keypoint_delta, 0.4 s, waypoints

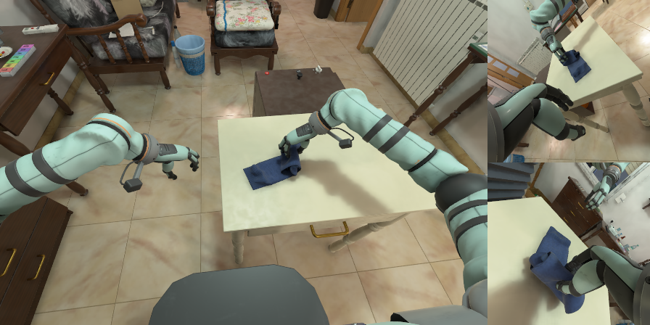R 155 508 372, 1 100 2, -100 1 -4, 13, tips 13 25 105, 18 49 106, 3 53 105. L -150 457 274, 0 100 0, -84 0 -54, 40, tips 12 -13 105, 18 -66 106, 3 -66 105. Base. Head -6 49. Camera 1354, 1 83 55, 100 -1 0

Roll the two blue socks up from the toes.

R407512478594462527626481521t502522492i499483494m500493497 L499500500504500502497500497t500500500i500500500m500500500 B500500500
